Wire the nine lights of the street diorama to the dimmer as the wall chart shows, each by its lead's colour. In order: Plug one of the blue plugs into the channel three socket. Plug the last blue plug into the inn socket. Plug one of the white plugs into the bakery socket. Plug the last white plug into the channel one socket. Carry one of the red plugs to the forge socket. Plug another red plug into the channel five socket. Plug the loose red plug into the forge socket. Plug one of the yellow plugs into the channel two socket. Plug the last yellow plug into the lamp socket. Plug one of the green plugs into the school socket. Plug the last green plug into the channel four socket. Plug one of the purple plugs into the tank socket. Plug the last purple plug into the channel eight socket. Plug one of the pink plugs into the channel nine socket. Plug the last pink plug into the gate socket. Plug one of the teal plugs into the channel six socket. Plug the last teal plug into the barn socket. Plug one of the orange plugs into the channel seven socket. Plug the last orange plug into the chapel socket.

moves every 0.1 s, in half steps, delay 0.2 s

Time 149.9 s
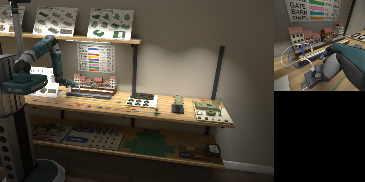C520 R333676754475576560589494546012t518528606i517566607m506544574e316554693

R478424442
R475452432500502500500
R475472439
R480482452
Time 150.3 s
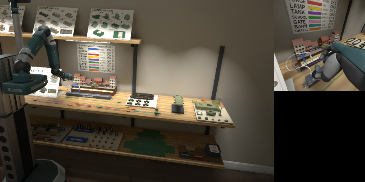C520 R329659743475576560589493545012t518528606i517566607m506544574e311537680

R488490474
R495496491
hold
hold
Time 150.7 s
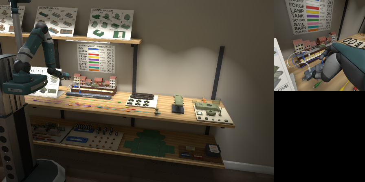C520 R327657736475576560589493545012t518528606i517566607m506544574e309534677

R506506498497508510500
R514510493492516520500
R522514490489522528500
R526516488487528535500
